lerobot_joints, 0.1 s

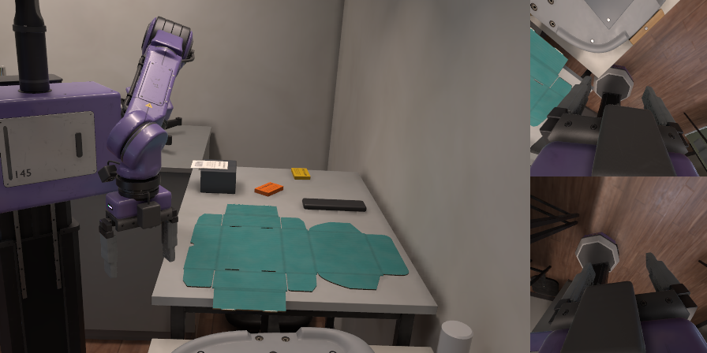R joints 170 -16 -20 131 41 -56 -21, 370 -320 150, 0 0 -100, 0 -100 0, 94. L joints 139 -5 34 79 1 -76 60, 530 19 166, 0 0 -100, 0 -100 0, 94. Torso joints 737. Base. Camera 1271 -318 603, -74 59 -33, 61 79 6
{"right_j1.pos": 169.6, "right_j2.pos": -16.2, "right_j3.pos": -19.9, "right_j4.pos": 130.6, "right_j5.pos": 40.5, "right_j6.pos": -55.6, "right_j7.pos": -20.8, "right_grip.pos": 100, "left_j1.pos": 138.7, "left_j2.pos": -4.8, "left_j3.pos": 33.6, "left_j4.pos": 78.9, "left_j5.pos": 1.2, "left_j6.pos": -76.2, "left_j7.pos": 59.5, "left_grip.pos": 100, "t1.pos": 737.0, "forward.pos": 0.0, "left.pos": 0.0, "turn_left.pos": 0.0}

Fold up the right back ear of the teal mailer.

{"right_j1.pos": 169.9, "right_j2.pos": -16.5, "right_j3.pos": -19.6, "right_j4.pos": 130.7, "right_j5.pos": 40.6, "right_j6.pos": -55.7, "right_j7.pos": -20.6, "right_grip.pos": 100, "left_j1.pos": 139.2, "left_j2.pos": -4.5, "left_j3.pos": 33.6, "left_j4.pos": 79.6, "left_j5.pos": 1.1, "left_j6.pos": -75.9, "left_j7.pos": 59.4, "left_grip.pos": 100, "t1.pos": 737.0, "forward.pos": 0.3, "left.pos": 0.0, "turn_left.pos": 4.0}
